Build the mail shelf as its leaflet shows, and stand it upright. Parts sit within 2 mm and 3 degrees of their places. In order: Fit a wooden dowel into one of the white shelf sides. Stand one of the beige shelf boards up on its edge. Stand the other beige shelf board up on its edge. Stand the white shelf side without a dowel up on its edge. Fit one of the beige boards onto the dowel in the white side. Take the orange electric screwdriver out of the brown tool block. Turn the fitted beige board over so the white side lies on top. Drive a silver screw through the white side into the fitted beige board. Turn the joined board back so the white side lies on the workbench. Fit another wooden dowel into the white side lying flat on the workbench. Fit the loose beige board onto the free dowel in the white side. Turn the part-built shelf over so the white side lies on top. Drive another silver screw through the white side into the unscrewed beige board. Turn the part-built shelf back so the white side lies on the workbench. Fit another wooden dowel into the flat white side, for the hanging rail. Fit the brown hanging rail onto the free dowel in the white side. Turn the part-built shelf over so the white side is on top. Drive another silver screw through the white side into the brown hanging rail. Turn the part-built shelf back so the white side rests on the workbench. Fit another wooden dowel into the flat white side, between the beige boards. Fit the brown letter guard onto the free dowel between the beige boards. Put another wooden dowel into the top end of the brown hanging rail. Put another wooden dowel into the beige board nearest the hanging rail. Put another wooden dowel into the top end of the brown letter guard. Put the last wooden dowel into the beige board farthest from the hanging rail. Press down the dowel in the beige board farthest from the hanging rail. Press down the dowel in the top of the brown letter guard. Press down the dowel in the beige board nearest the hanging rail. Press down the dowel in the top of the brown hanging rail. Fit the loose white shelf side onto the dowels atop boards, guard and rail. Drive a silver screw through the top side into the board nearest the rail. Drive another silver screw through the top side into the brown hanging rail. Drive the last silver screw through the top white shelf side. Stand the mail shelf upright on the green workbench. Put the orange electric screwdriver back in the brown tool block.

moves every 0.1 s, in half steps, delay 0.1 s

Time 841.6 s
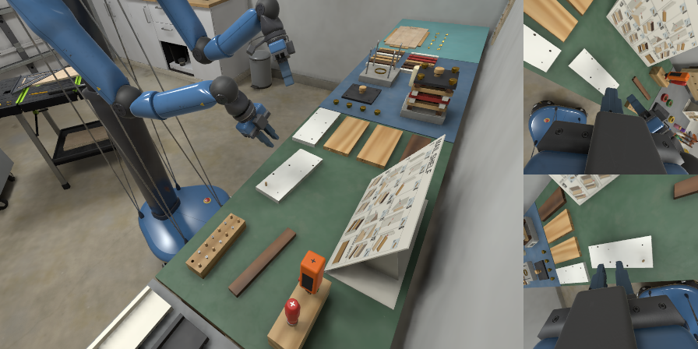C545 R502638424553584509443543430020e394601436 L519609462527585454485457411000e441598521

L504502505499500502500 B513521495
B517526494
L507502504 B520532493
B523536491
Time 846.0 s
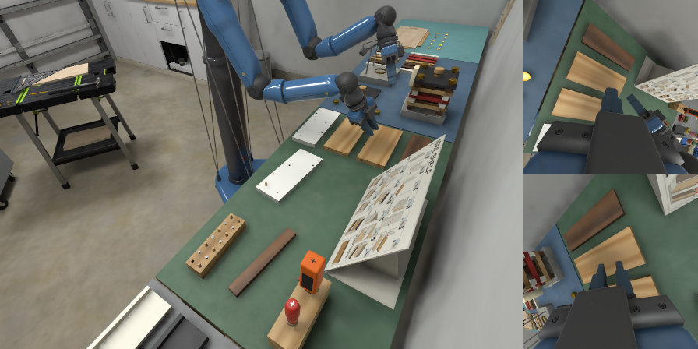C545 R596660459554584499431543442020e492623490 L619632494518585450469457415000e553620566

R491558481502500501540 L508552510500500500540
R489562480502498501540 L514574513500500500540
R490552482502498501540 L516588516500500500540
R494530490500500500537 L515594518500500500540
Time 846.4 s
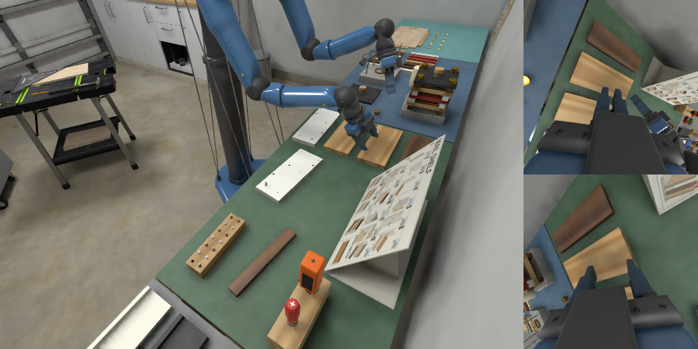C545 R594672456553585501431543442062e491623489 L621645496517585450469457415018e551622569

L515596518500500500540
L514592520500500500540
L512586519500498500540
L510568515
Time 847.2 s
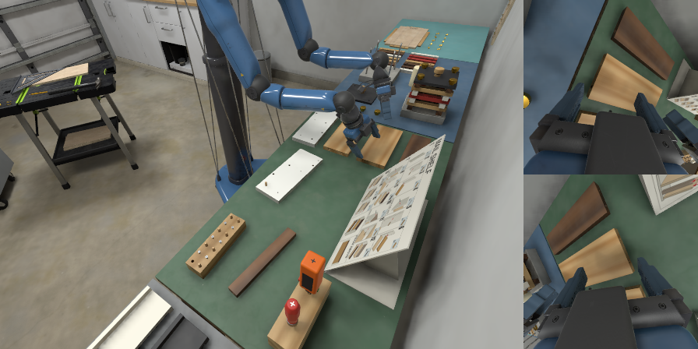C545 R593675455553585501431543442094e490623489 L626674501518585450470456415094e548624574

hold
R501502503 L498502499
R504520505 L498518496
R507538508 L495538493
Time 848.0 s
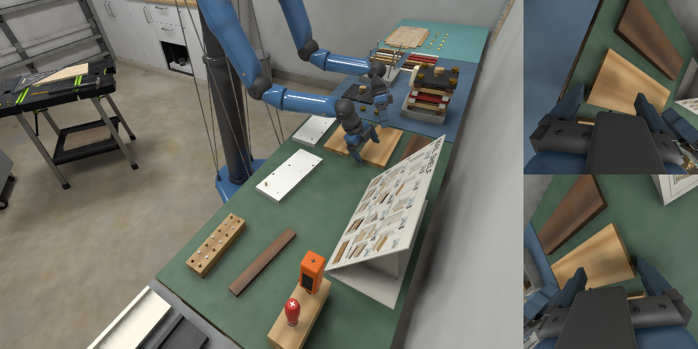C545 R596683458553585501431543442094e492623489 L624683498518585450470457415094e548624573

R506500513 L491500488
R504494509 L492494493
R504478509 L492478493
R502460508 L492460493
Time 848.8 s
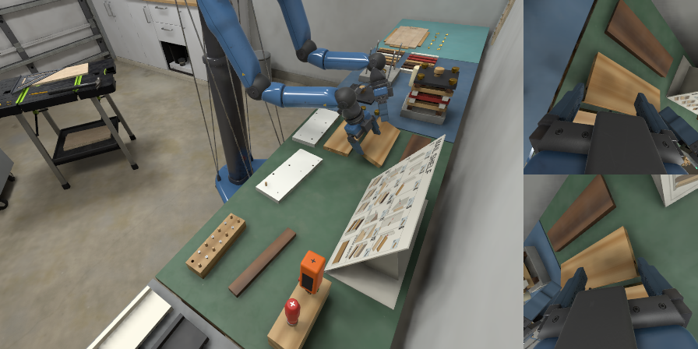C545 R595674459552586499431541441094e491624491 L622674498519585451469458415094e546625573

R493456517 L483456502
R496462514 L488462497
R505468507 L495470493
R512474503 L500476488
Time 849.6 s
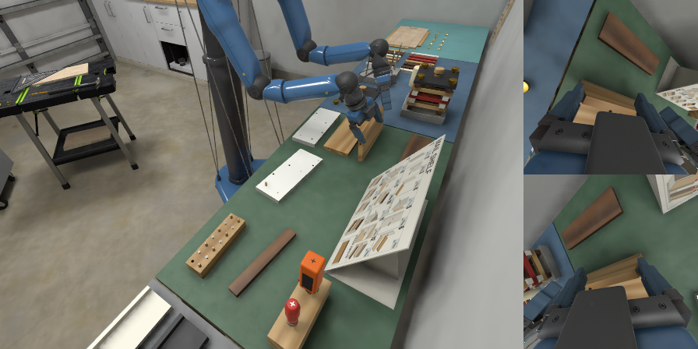C545 R595661460552586499431541441094e491623491 L622661498519585452469458415094e546625573

R504506509 L492508493
R504510509 L492512493
R505512507
hold
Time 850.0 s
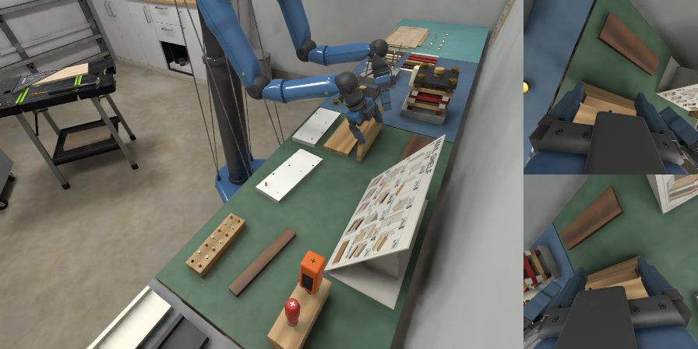C545 R595661460552586499431541441094e492623490 L621661498520585452469459415094e547624573

hold
hold
hold
R511502504 L502504489
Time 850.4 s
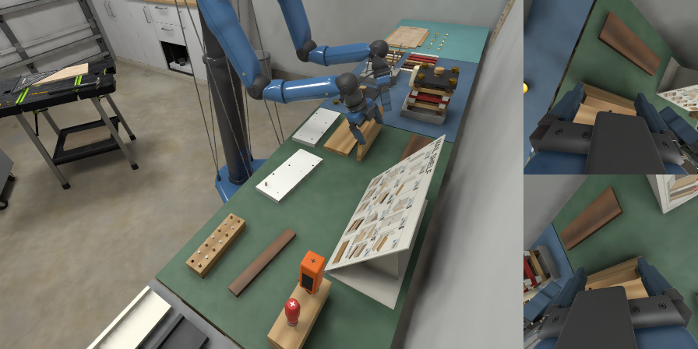C545 R595662460552586499431541441094e492623490 L622662498520585452469459414094e546624573

R517502498 L509504484
R514500496 L507502488
R504500498 L504500498
R495498493 L505498507
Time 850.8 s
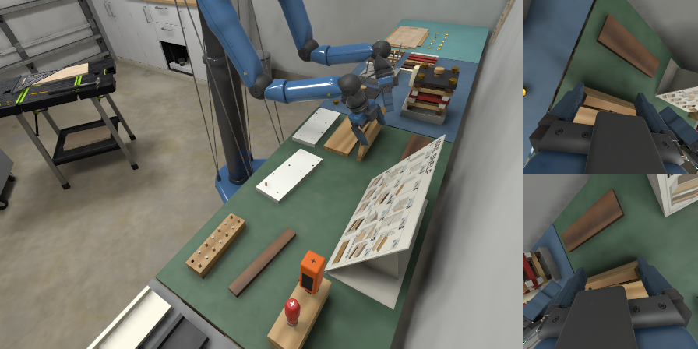C545 R597662458552585500431542441094e493622489 L624662497519585451469458415094e548624572

R489496487 L508496514
L505496512
R497498498
L500500500
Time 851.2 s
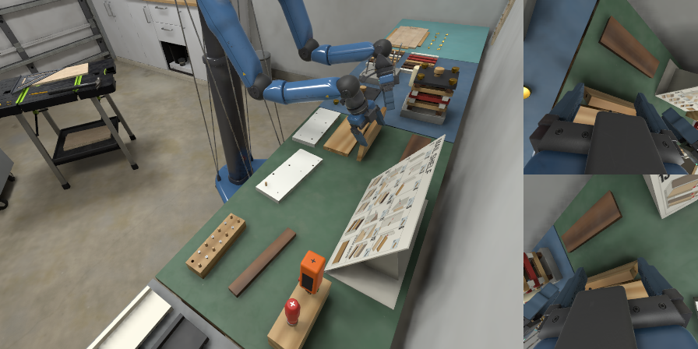C545 R596662457553585501431543442094e492622489 L625661499518585450469457415094e549624572

hold
hold
hold
hold
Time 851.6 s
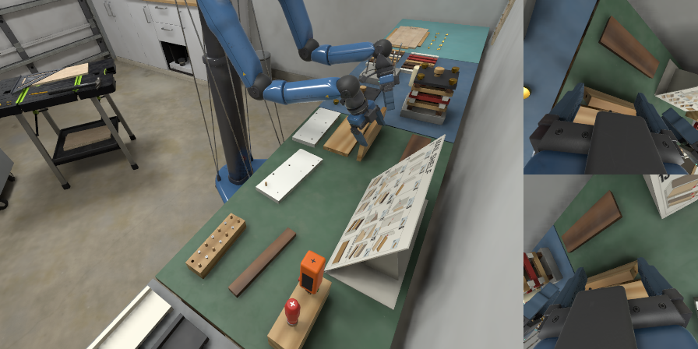C545 R596662457553585501431543442094e492623489 L625661499518585450470457415094e549624572

R492476498 L498476508
R479458500 L493460519
R455488518 L467488536
R431530539 L438528550
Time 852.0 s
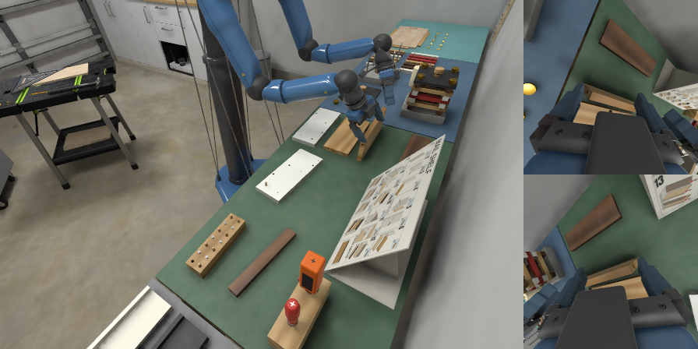C545 R592657457553585501431543442094e491623489 L624657501518585450470456415094e548624573

R420548550 L426546556
R420548553 L423550557
R423550552 L424550555
R428548548501500498500 L431546550
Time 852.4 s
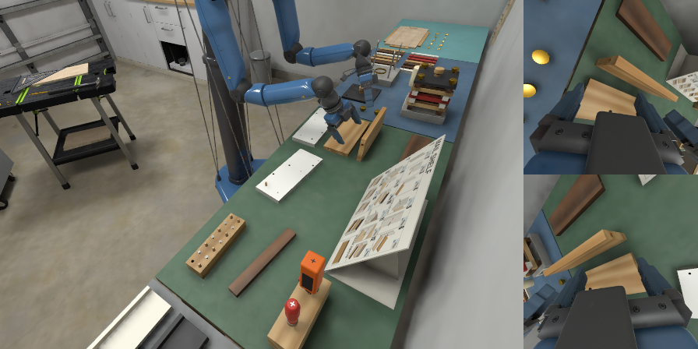C545 R577665466553585500431543442094e474629497 L609665512518585450470456415094e532630584

R444538537 L446536540
R462526526 L461526528
R480512514 L480514514
hold
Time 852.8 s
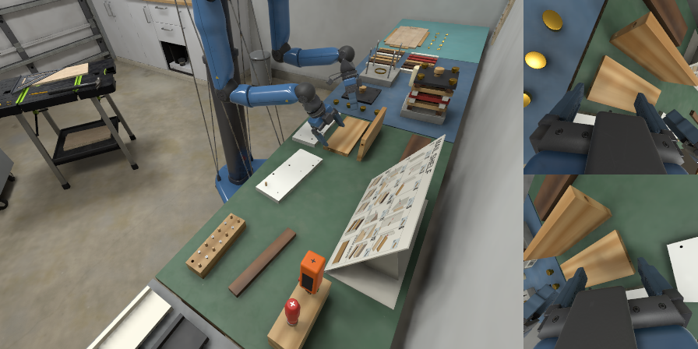C545 R564674475554584501432544442094e459632504 L597673522518585450470456415094e519632593

hold
hold
hold
R500500500
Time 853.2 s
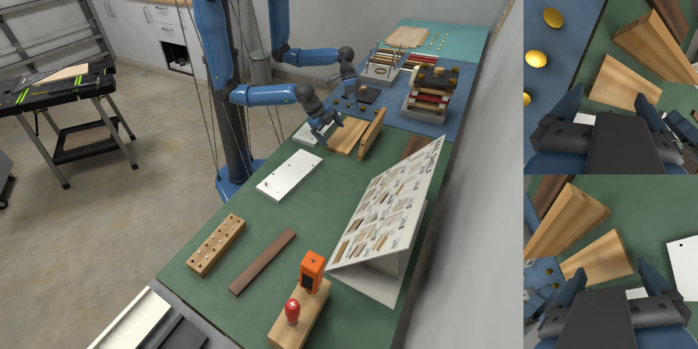C545 R564674475553585501431544442094e458632504 L596674522518585450470457415094e518632594

R501512503 L497510498
R506530506 L495530493
R508542510 L494542490
R509538512 L493540489
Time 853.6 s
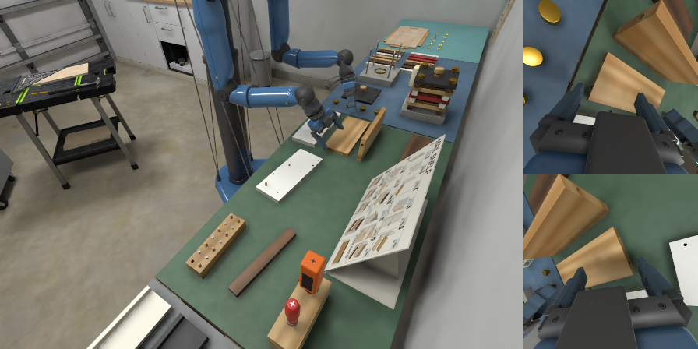C545 R565679476553585501431544442094e458632504 L595679521518585450470457415094e518632594

R510528515 L490528485
R512512519 L485512482
R509502517 L488502484
L493498492
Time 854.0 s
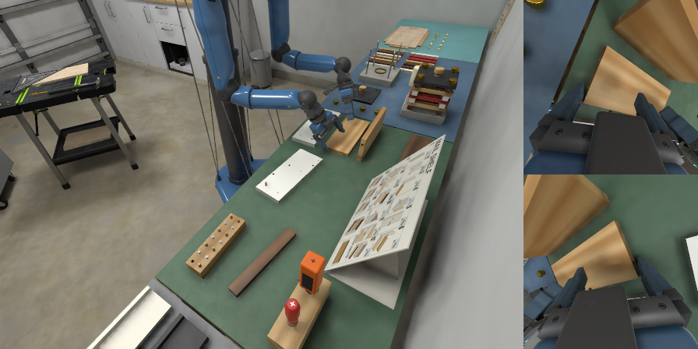C545 R567684479553585500431543442094e460632504 L593684518519585451469457415094e518632594

R505486507 L495486493
R505464507 L495464493
R510450503 L499450490
R517448498 L506448485
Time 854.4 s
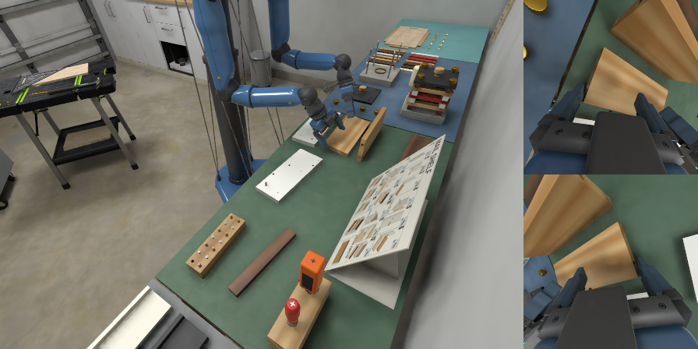C545 R567679479552585499431542441094e460632504 L593679518519585452469459414094e518632594

R525448494 L515450479
R529452489 L521452475
R531456490 L521456475
R528460491 L519462476495500504500
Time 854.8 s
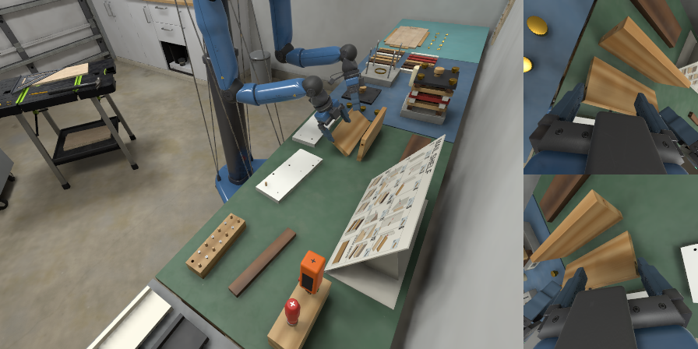C545 R570670477552585499431542441094e465631502 L597670515519585452469459414094e522631590

R525466494 L514466480
R521472496 L510472483
R518476497 L507476483
R517478498 L507480483
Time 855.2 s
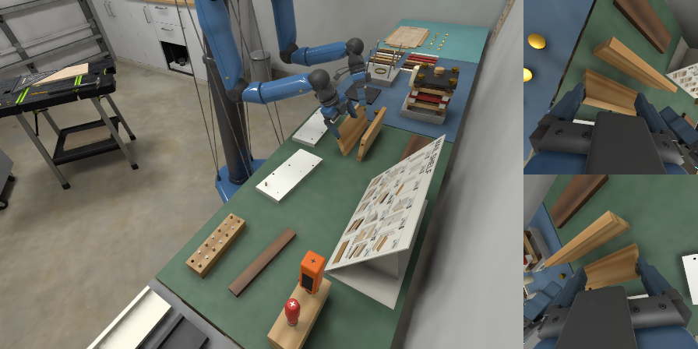C545 R575663474552585499431542441094e471630500 L602663512519585452469458414094e527631586

R513486501 L504488486
R509498505 L499498490
R505506507 L495506493
R505510507 L494510494
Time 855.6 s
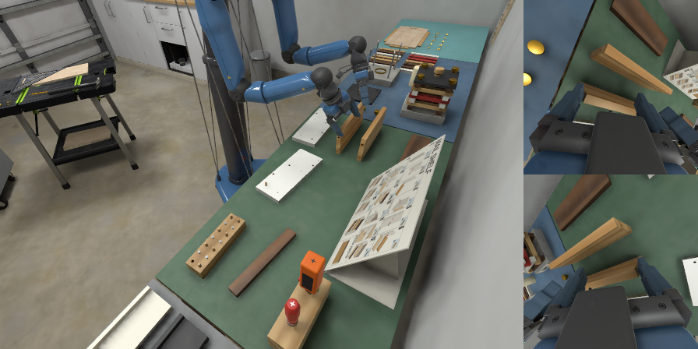C545 R577661472552585499431542441094e473630499 L604661511519585451469458415094e530630585

R505512507 L494512494
hold
hold
R505504507
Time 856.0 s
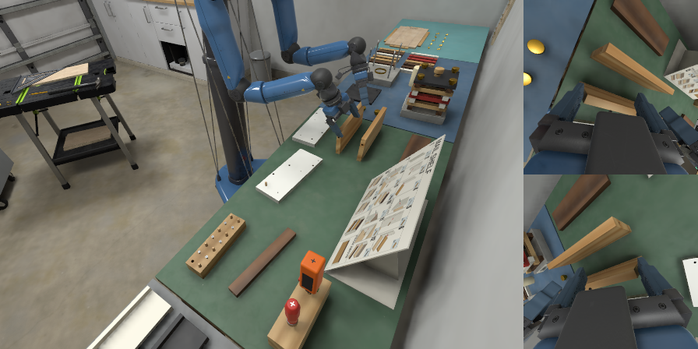C545 R577662472552585499431542441094e473630499 L603662511519585452469458414094e530630585

hold
hold
R510504503 L499504490
R513502501 L505504487
R510502499 L505502491
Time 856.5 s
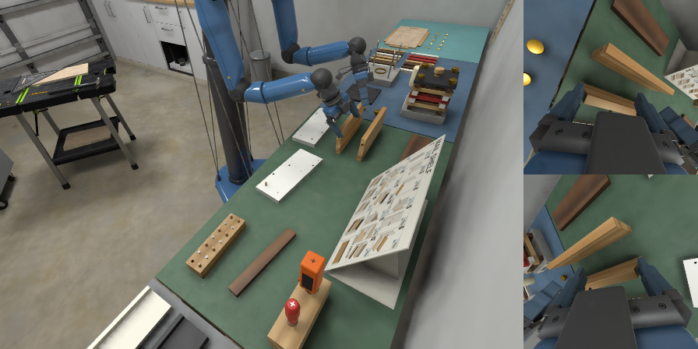C545 R577662472552585499431542441094e473630499 L604662511519585452469458414094e530630585

R504500498 L503500499
R495498493 L505498507
R489496487 L508496514
R492496490 L506496510
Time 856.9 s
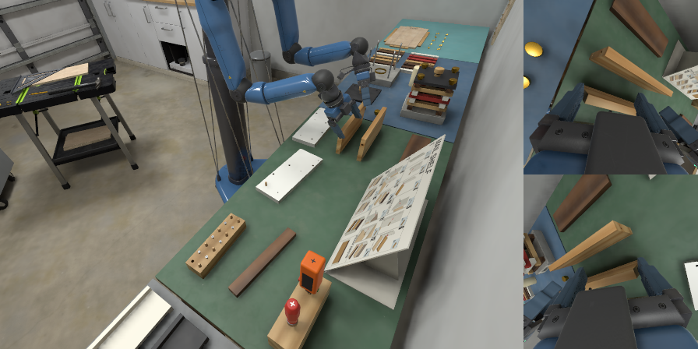C545 R578662471553585500431543441094e474630498 L605662510518585451469457415094e531630584

hold
hold
hold
hold
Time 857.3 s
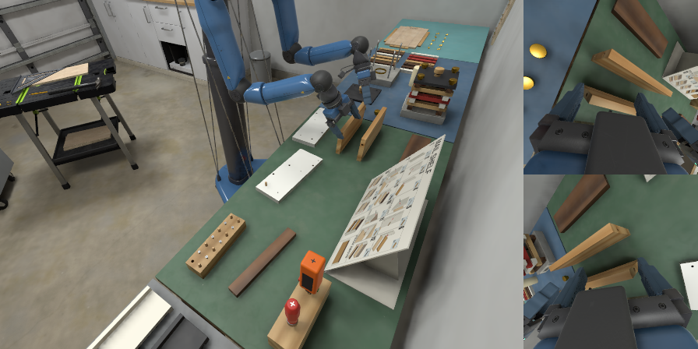C545 R577662470553585501432544442094e473630498 L606661512518585450470456415094e531630585

R488480500 L496480511
R471466502 L488468525
R446502517499500502500 L465502544
R425548537 L440548560503500499500
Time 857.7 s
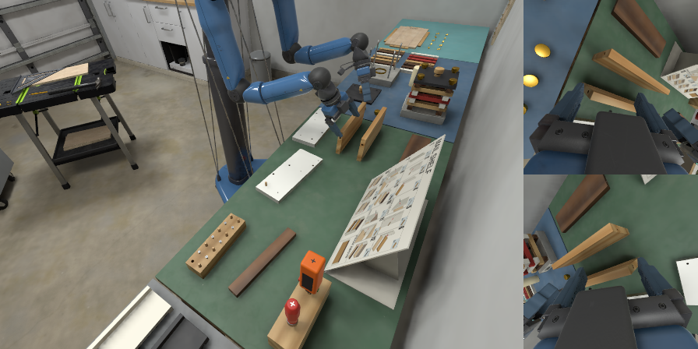C545 R574658469553584501431544442094e471630499 L605658514518585450470456415094e530630586

R413564546 L427564566
R414560545 L428560564498500499500
R430548536 L442546552
R453532526 L460532537
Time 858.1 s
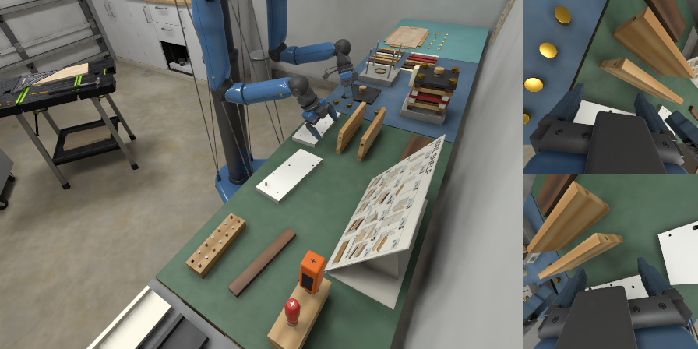C545 R556670478553585500431543442094e452631507 L590670528518585450470457415094e512631597

R476518514 L480518518
L495508504
hold
hold
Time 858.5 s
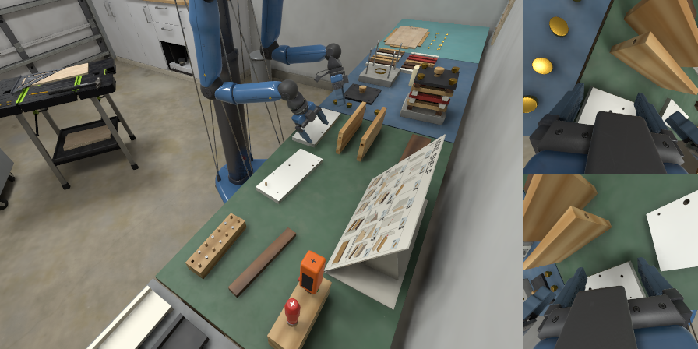C545 R549674482553585500431543442094e444631510 L585674533518585450469456415094e504630601

R504520505 L496520495
R506540510 L493540492
R507542511 L491542488
R511532513 L492534486
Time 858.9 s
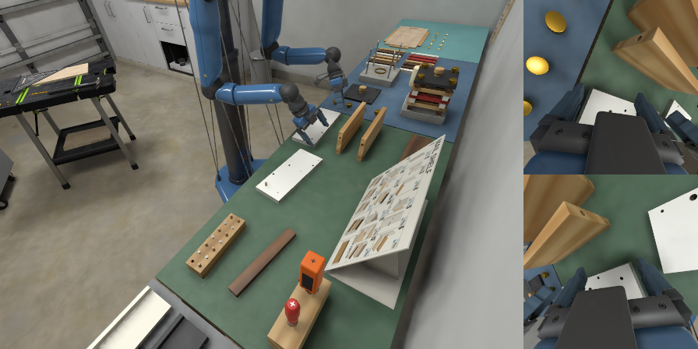C545 R550679483553585500431543442094e444631509 L584679532518585450469457415094e504630601

R513518517 L488518484
R512506519 L487504483
R506500513 L491500488
R504494509 L495496493
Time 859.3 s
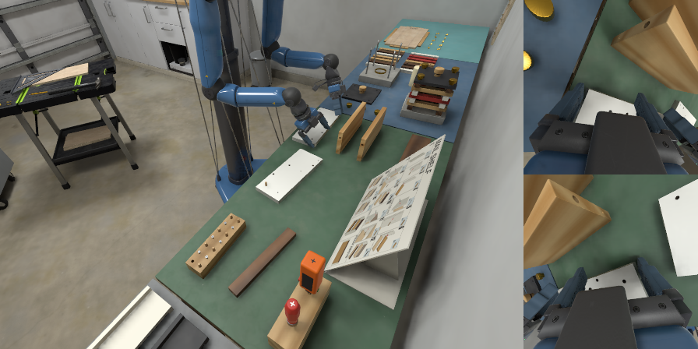C545 R553684486552585500431542441094e445631508 L582684529518585451469457415094e505630602

R506478506504500498500 L495478493
R510458503 L498458492
R511450502 L499450490
R513448501 L503448488
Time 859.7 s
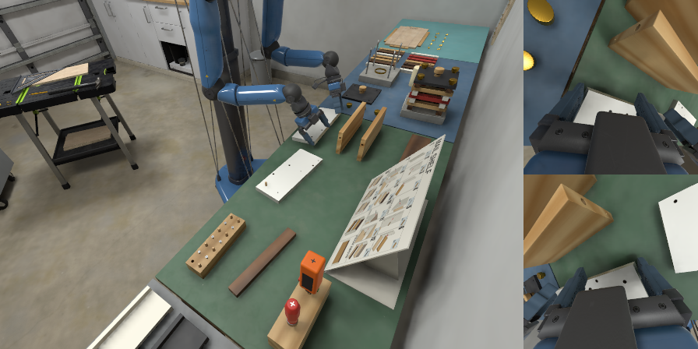C545 R552681486552586499431541441094e445631508 L582681529519585452469458414094e505630602

R514448499 L506450485
R517448498 L509450484
R516454500 L505454487
R511462502 L500462488
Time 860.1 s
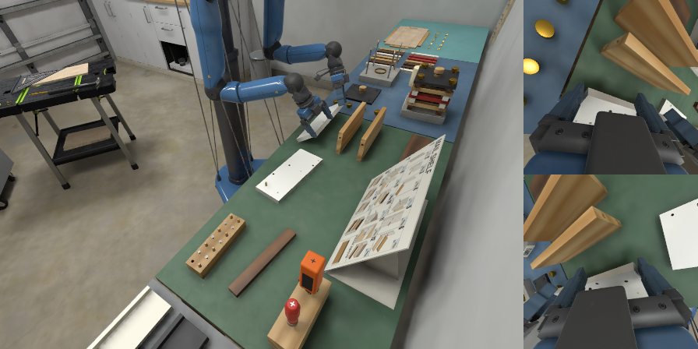C545 R555669485552586499431541441094e448631507 L584669527519585452469459414094e508631600

R503468506 L492470493
R497474512 L487474499
R494478515 L485478503
R494482515 L484484500
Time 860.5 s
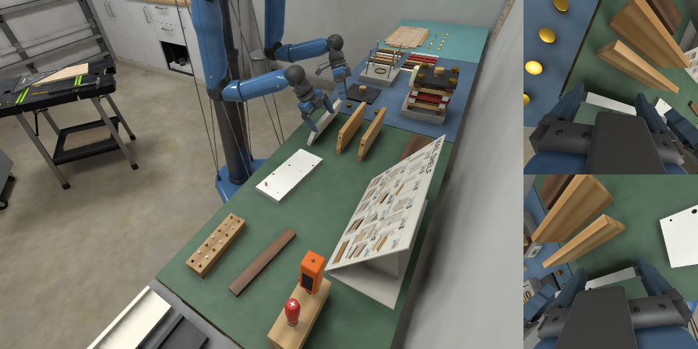C545 R555663485552586499431541441094e450631507 L584662527519585452469459414094e509631600

R498492511 L488494497
R502502508 L494502494
R505508507 L497508494
R506508506 L497508494
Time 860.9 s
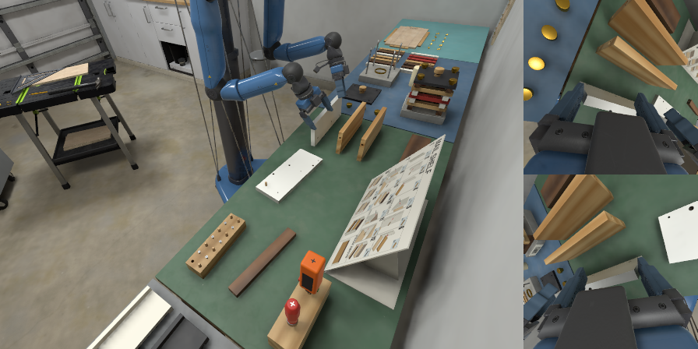C545 R553661486552586499431541441094e448631507 L583661528519585452469459414094e508631601

hold
hold
L494498494
hold
R503498506
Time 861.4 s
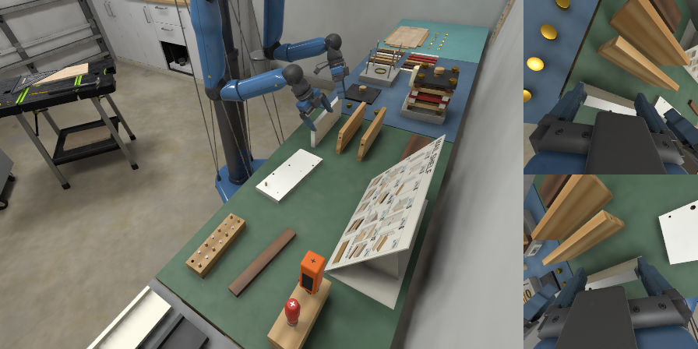C545 R553663486552586499431541441094e448631507 L583663528519585452469458415094e507631601

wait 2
R510498503 L501498491
R514498499 L505498487
R509496496 L505498491
R502496497 L504496498
R495494493 L505494507
